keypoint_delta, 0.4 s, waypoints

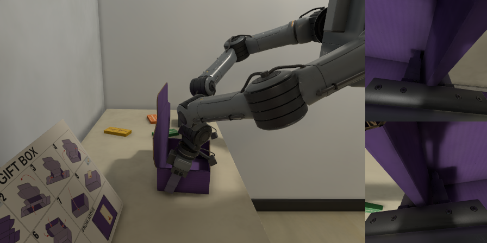R 5 488 1026, -38 92 4, -9 0 -100, 24. L -25 490 782, -36 93 3, -7 0 -100, 24. Base. Camera 510, 1 33 94, 100 -3 0

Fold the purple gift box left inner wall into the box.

R488485499498500502499500493 L502490498494498495494499504 B500500500
